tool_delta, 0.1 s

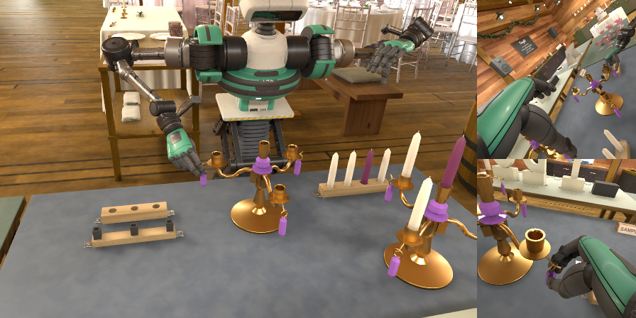R -89 587 981, 52 85 -5, 9 -11 -99, 12, tips 15 32 125, 24 60 126, 6 59 126, -10 43 56, -22 42 51. L 431 323 1129, -37 87 -34, 63 50 59, 96, tips 15 12 123, 21 -106 124, 4 -106 125, -13 -107 122, -28 -104 102. Base. Camera 716, 2 49 87, 100 -4 0

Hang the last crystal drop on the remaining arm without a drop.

R500500500500500500505t500497500i500503500m500504500r500500500l500500500 L500500500 B500500500
